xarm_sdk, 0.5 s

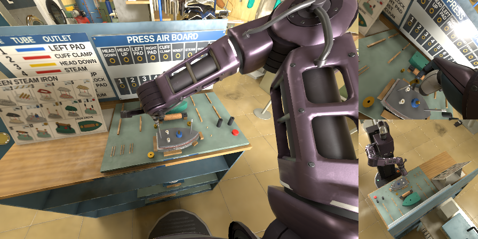R 449 43 180, 0 0 -100, 100 7 0, 3, tips 13 29 104, 13 50 105, 6 38 52, -9 36 47, -18 35 43. Base. Head -6 47. Camera 130 -10 519, 68 -7 -73, -10 -99 0
arm.set_servo_cartesian([448.8, 42.7, 180.1, 179.9, 0.0, 94.3])
arm.set_gripper_position(31)
arm.move_thumb(12.9, 28.5, 104.0)
arm.move_index(13.0, 50.4, 105.2)
arm.move_middle(5.6, 37.8, 52.3)
arm.move_ring(-8.9, 36.0, 46.9)
arm.move_little(-18.4, 35.1, 42.6)
base.move(0.0, 0.0, 0.0)
head.move(-6.0, 47.1)

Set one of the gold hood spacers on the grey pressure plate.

arm.set_servo_cartesian([448.9, 42.8, 171.3, 179.9, 0.0, 94.3])
arm.set_gripper_position(0)
arm.move_thumb(15.6, 45.7, 97.9)
arm.move_index(16.1, 33.9, 99.0)
arm.move_middle(5.5, 37.8, 52.2)
arm.move_ring(-9.0, 36.2, 46.7)
arm.move_little(-18.0, 35.1, 42.5)
base.move(0.2, -0.2, 0.0)
